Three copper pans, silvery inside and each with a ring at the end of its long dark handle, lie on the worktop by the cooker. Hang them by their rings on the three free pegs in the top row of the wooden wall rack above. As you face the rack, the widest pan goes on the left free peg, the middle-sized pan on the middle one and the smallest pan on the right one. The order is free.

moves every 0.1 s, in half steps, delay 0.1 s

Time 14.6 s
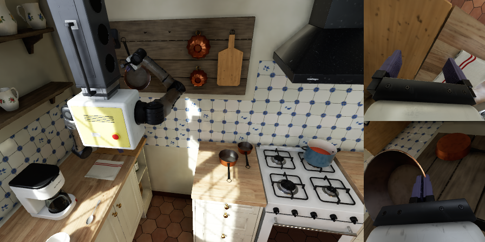C532 R394606603437561548442422523003e480635567 L355779589513599504507503400094e316717514

R407464552496550517500
R421472544500542512500
R443480532502532508500
R468488520502520504500
R487492508e484484499
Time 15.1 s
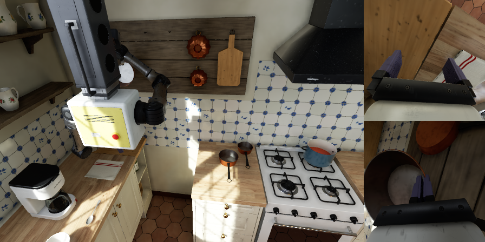C532 R372598615451555567468417545003e456624570 L355779589513599504507503400094e316717514

R501496503501502498500e500486500
hold
hold
R490496522502500497500
R481492545503500495500
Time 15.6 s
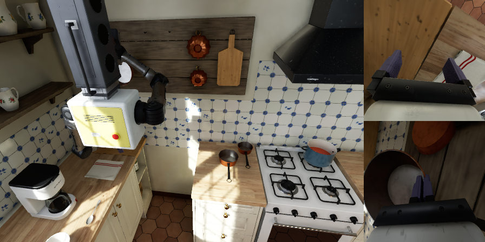C532 R370598616453555569471416546003e455623570 L355779589513599504507503400094e316717514

R475492557
R480492556502500497500
R490496548
R501496543
R505500537
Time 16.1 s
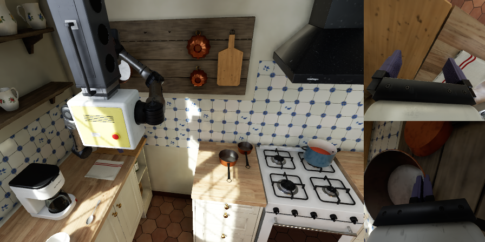C532 R365598629453555569469417546003e447619569 L355779589513599504507503400094e316717514

R507504533
R507510526504500498500
R506514523507500497500
R504516519508500495500
R504514517508500495500
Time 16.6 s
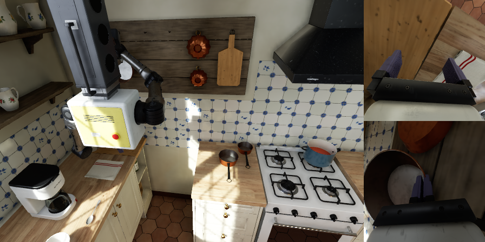C532 R366600637454554570469416544003e446620569 L355779589513599504507503400094e316717514

R503508509
hold
hold
R499500502500500500529
hold
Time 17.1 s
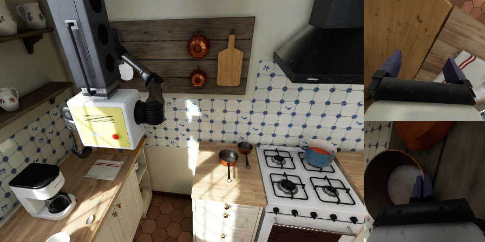C532 R367603639454553572468415542003e446622569 L355779589513599504507503400094e316717514

hold
hold
hold
hold
hold
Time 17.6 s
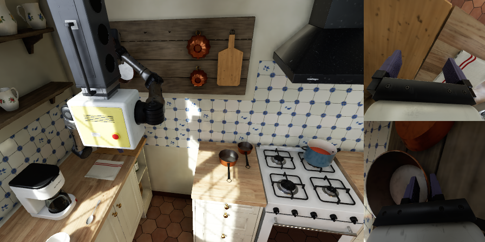C532 R367603639454552572468415541031e446622569 L355779589513599504507503400094e316717514

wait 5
R501500498
R502498489
R501496477e513498501
R501488458
R501484443
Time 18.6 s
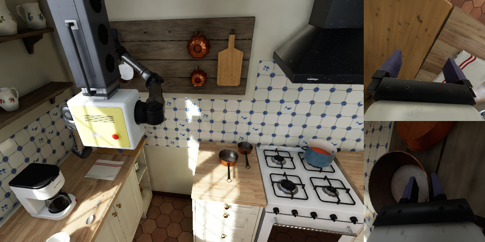C532 R367602636454552572468415541032e449622569 L355779589513599504507503400094e316717514

R500480431
R502480427
R502480435
R500486448e507490500
R498492470e506494499
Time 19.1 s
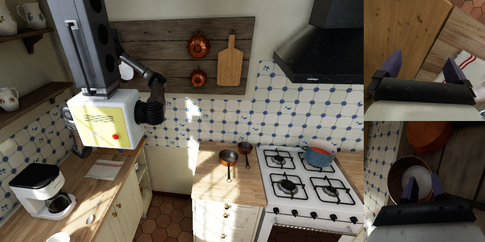C532 R367598621454552572468415541032e452622570 L355779589513599504507503400094e316717514

R500496488e500496500
R501500498500500500500e504498500
Re504498500
hold
R503502499
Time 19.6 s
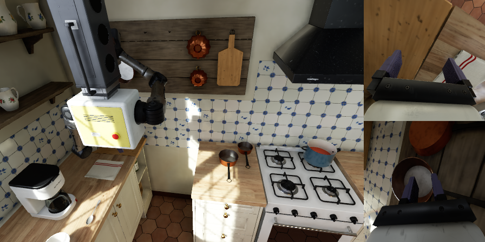C532 R367597617454552572468415541032e453621570 L355779590513599504507503400094e316717514

R514512493503496492500
R530526484506492483500
R550546471510484470500
R567562463512480463500
R583576461512476455500
